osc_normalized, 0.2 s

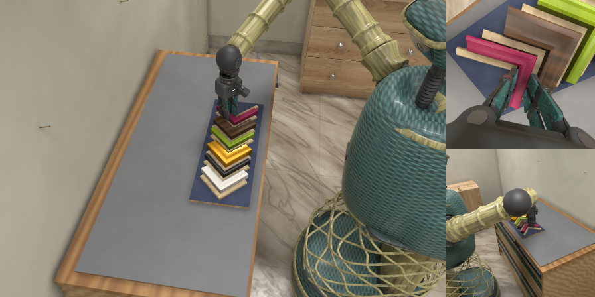R 633 -112 50, 0 1 -100, 61 79 1, 22. Base. Camera 334 986 1102, 19 -64 -74, -96 -28 0

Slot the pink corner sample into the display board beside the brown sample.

[0.000, -0.001, -0.002, 0.002, 0.005, 0.000, 0.42, 0.000, 0.000, 0.000]
